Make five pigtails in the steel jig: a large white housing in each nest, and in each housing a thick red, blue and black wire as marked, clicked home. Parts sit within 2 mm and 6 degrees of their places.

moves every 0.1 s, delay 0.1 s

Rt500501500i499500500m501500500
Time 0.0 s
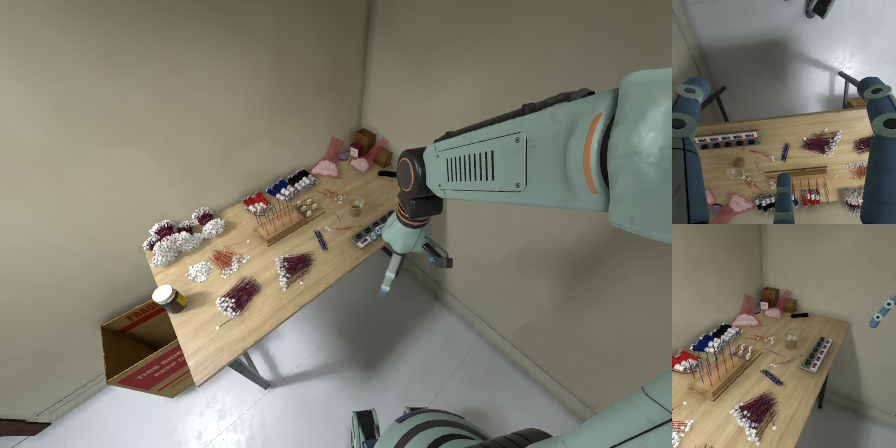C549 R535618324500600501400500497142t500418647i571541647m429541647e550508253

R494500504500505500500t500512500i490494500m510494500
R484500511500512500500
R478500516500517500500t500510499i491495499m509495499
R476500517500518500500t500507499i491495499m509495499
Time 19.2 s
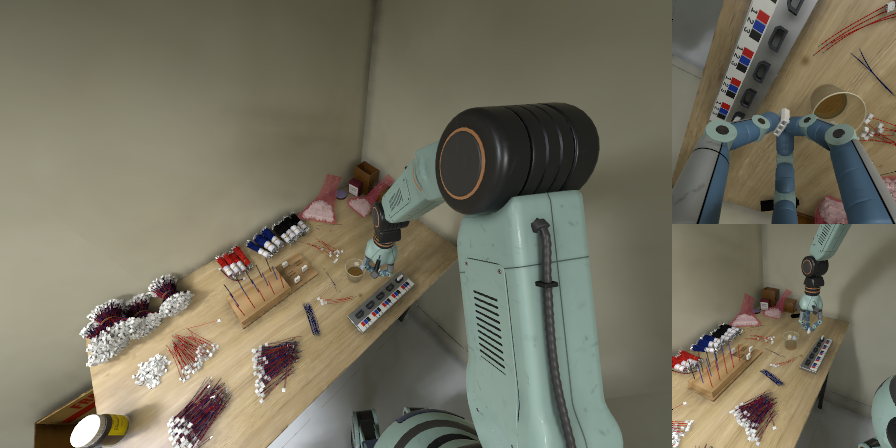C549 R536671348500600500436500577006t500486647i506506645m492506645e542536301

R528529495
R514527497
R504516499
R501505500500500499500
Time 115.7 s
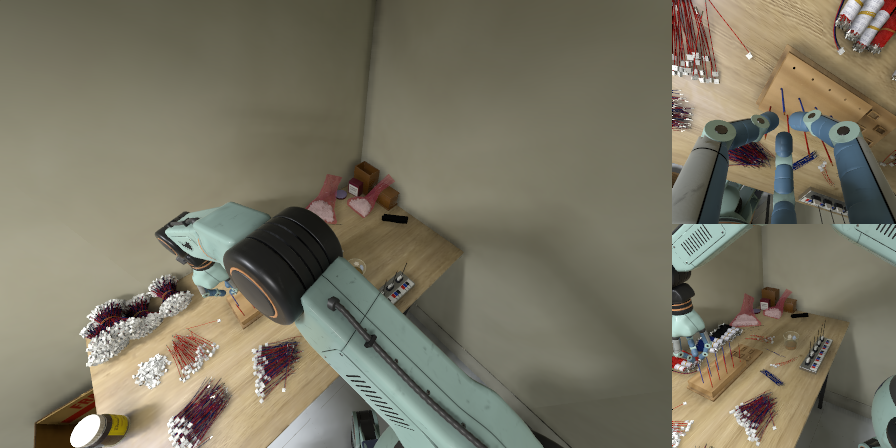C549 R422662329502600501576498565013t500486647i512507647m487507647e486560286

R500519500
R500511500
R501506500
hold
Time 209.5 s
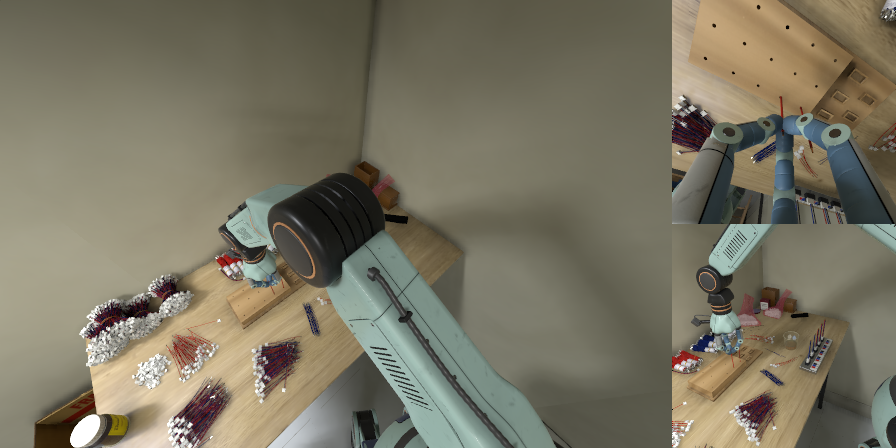C549 R449670339504600502577496564000t500491646i506503645m495504645e498553293

R500487500
R500472501
R500457501
R500446501
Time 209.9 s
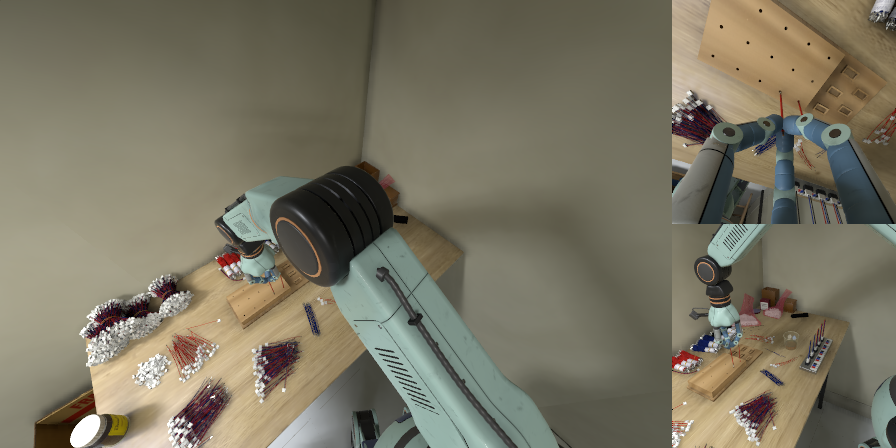C549 R449661339504600502577496564000t500491646i506503645m495504645e499550292

R502440501
R506439501
R515443500499498499500
R525449498499493499500
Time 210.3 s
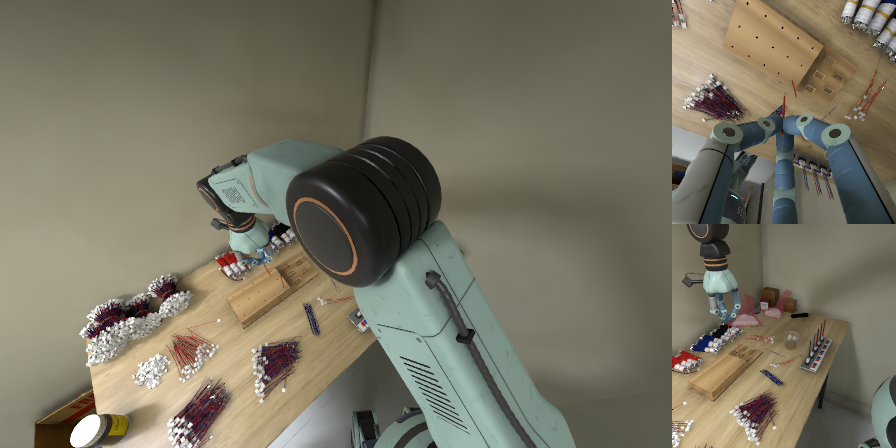C549 R451635339503600502576496565000t500491646i506503645m495504645e506538286

R542470494498481499500
R556490491498470499500
R559499491498465499500
R557500492497462499500
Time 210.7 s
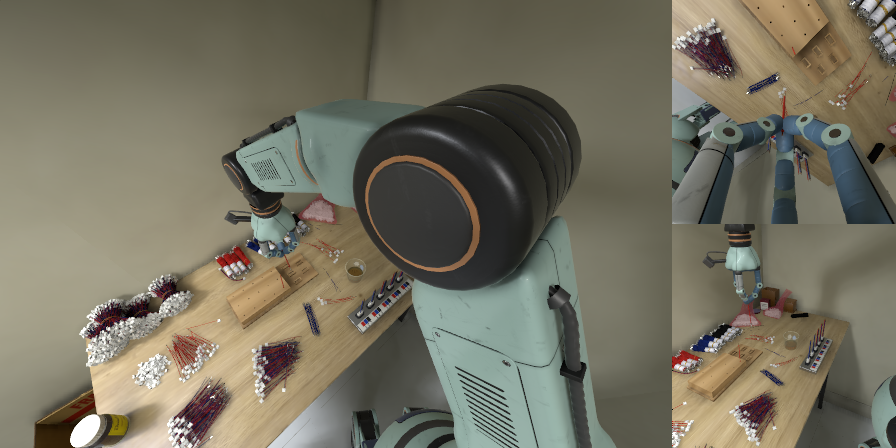C549 R471624336504600502551497586000t500491646i506503645m495504645e519525279

R554501492497461499500
R551502492497462499500
R549505492497462498500
R548508492497462499500
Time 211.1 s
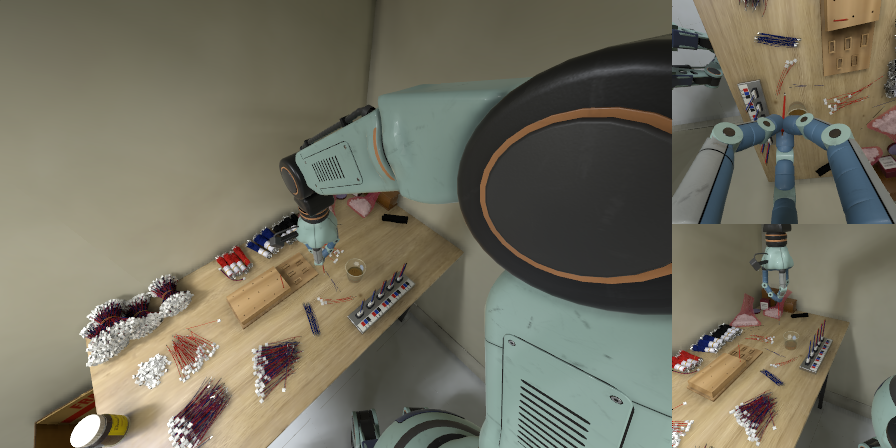C549 R494625332504600500495500600000t500491646i506503645m495504645e533517273

R547514493497462499500
R546520493497462499500
R542530494497462499500
R536538495498463500500
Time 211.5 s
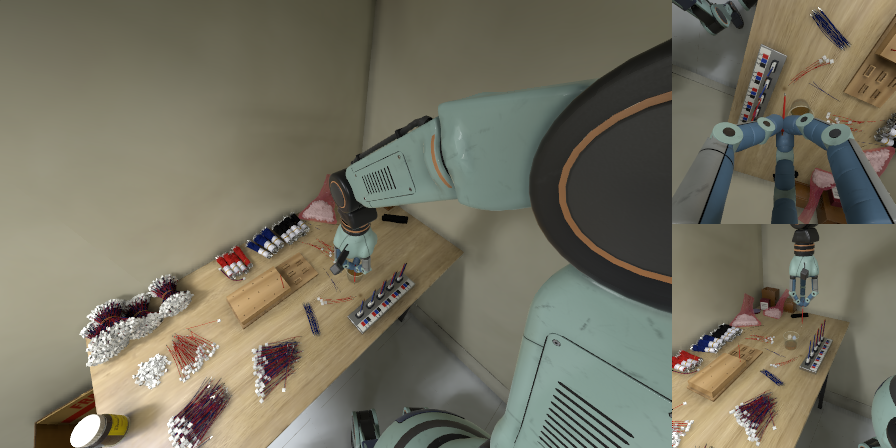C549 R515633329505600499441504580000t500491646i506503645m495504645e540515270

R526546496498464500500
R517549497498468499500
R508544499498477499500
R503533500499487500500
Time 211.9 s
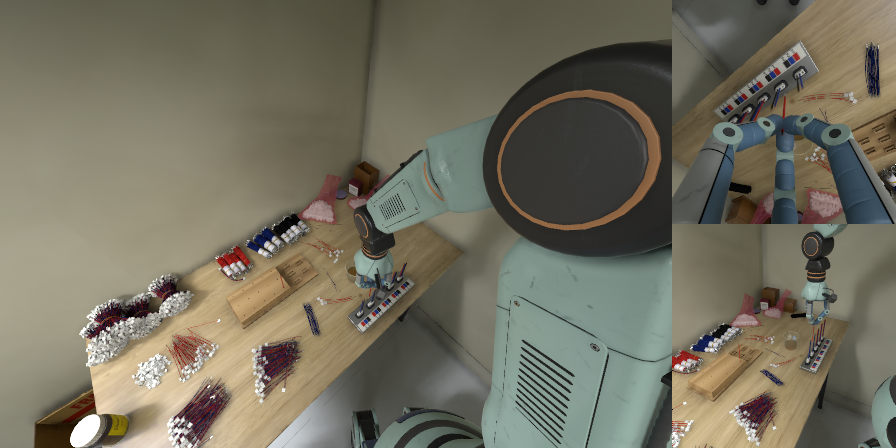C549 R525653327506600498409506542000t500491646i506503645m495504645e540519279

R500518499500495500500
R500505499
hold
hold
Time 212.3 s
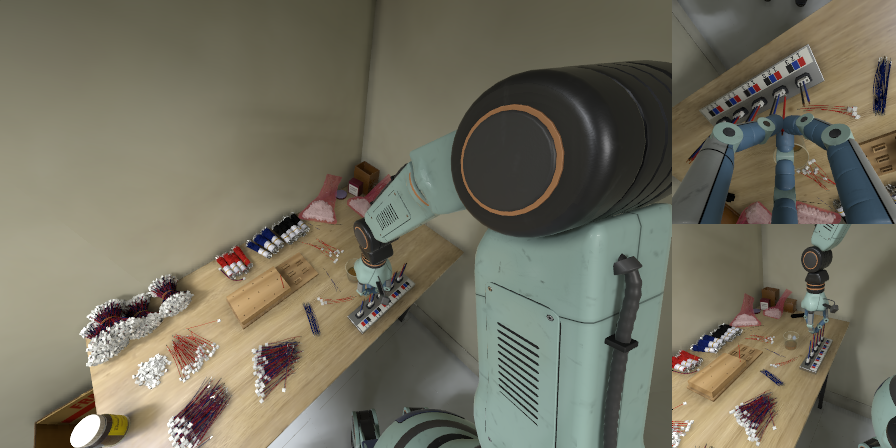C549 R525659327506600498406506535000t500491646i506503645m495504645e538523286

R502502502501500500500
R504503503502500500500
R503505502
R501506501
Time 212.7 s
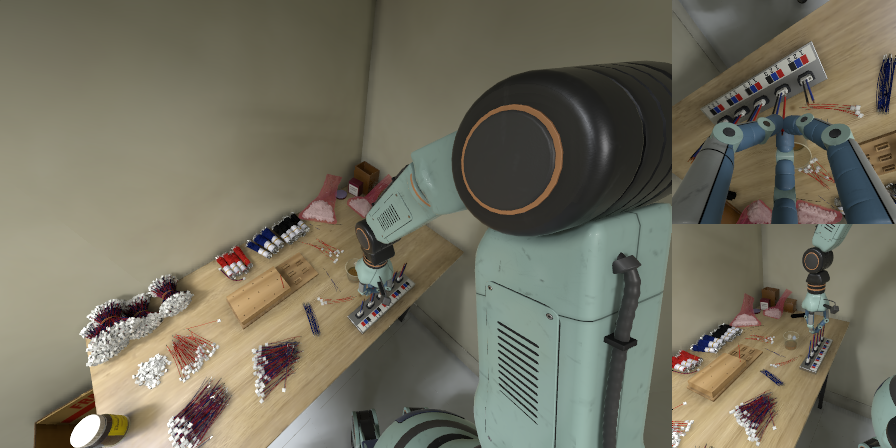C549 R526660328506600500406506535000t500491646i506503645m495504645e538524286

R501507501
R501507501
R500504500
hold
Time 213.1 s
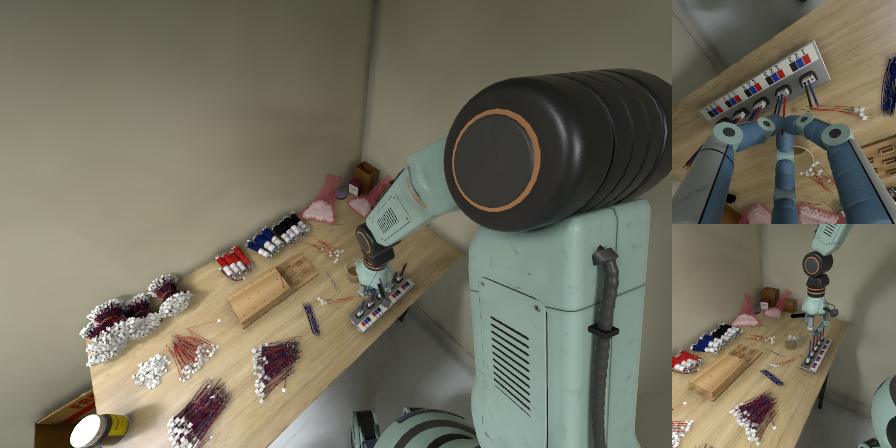C549 R527663328506600500407506535000t500491646i506503645m495504645e538525288

hold
hold
R500503500
R500506500
R500507500
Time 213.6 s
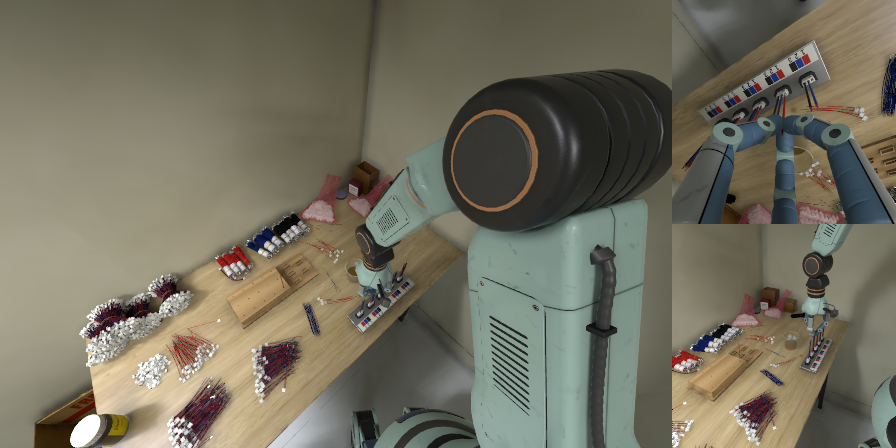C549 R526664328506600500407506535000t500491646i506503645m495504645e538526288

R500506500
hold
hold
hold
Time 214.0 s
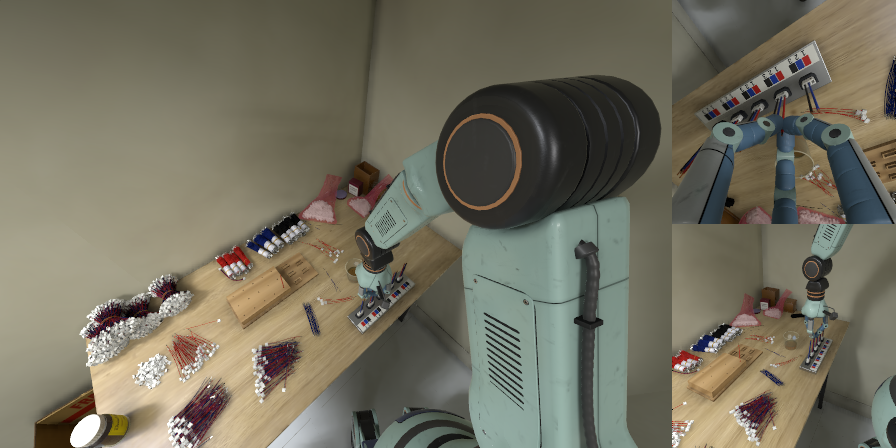C549 R526666328506600500407506535000t500491646i505503645m496504645e537527290

R500501500t500501500i501500500m498499500
Rt500501500m498500500
Rt500499500i502500500m498501500
Rt500497500i504501500m497502500
R500499500t500496500i504502500m496502500
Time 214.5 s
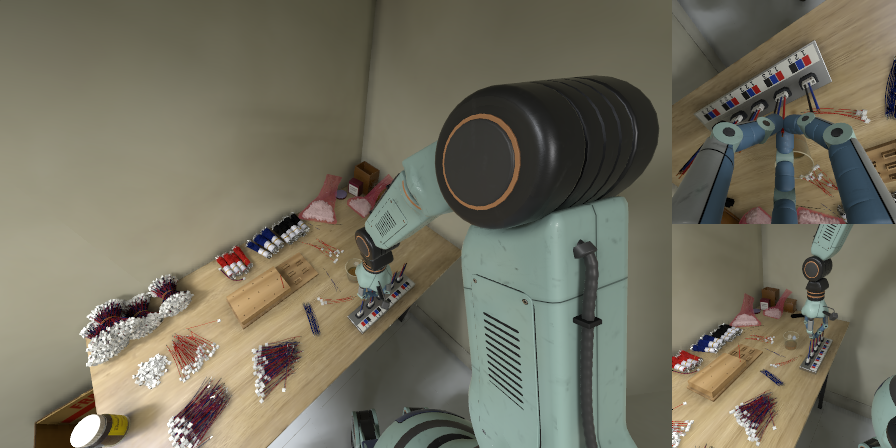C549 R526666328506600500407506535001t500490647i507503645m493505645e537527290

R500495501
R497483501501503500500t500498500i503502501m497501501
R491472501501509500500i502502501m497501501
R475475504501520500500t500499500i502502501
